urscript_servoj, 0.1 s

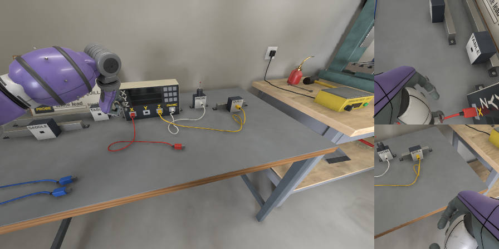R joints 141 77 -72 106 -70 95 -116, 439 -281 253, -25 56 -79, 88 -21 -43, 15, tips 17 26 107, 17 68 108, 6 44 75, -10 40 66. L joints 125 53 -78 82 70 -98 164, 635 361 111, 61 -19 -77, 48 -68 55, 2, tips 16 -46 122, 21 -84 125, 6 -40 64, -10 -38 59. Torso joints 302. Base. Camera 205 16 380, 80 15 -58, 19 -98 0
servoj([2.4692, 1.3478, -1.2482, 1.8556, -1.2224, 1.6635, -2.0199]) # right
rq_move(214) # right
set_thumb([0.017, 0.026, 0.107]) # right
set_index([0.017, 0.068, 0.108]) # right
set_middle([0.006, 0.044, 0.075]) # right
set_ring([-0.010, 0.040, 0.066]) # right
servoj([2.1758, 0.9332, -1.3656, 1.4361, 1.2144, -1.7162, 2.8594]) # left
rq_move(250) # left
set_thumb([0.016, -0.046, 0.122]) # left
set_index([0.021, -0.084, 0.125]) # left
set_middle([0.006, -0.040, 0.064]) # left
set_ring([-0.010, -0.038, 0.059]) # left
set_torso([0.302])
set_base([0.000, 0.000, 0.0000])

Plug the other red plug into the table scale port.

set_thumb([0.017, 0.025, 0.107]) # right
set_index([0.017, 0.069, 0.108]) # right
servoj([2.1791, 0.9448, -1.3768, 1.4756, 1.1877, -1.7108, 2.7617]) # left
rq_move(246) # left
set_index([0.021, -0.087, 0.126]) # left
set_base([0.000, 0.000, 0.0002])
